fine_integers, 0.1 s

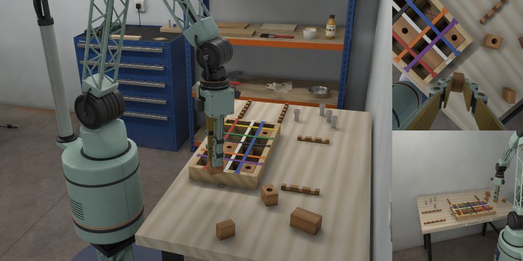R 122 -500 979, -3 0 -100, -44 -90 1, 29. Base. Camera -787 -1360 1682, 62 65 -44, 71 -71 -4
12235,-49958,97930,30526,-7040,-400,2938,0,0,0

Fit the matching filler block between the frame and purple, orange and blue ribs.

17390,-50134,97828,29393,-11135,45,0,0,3,-2
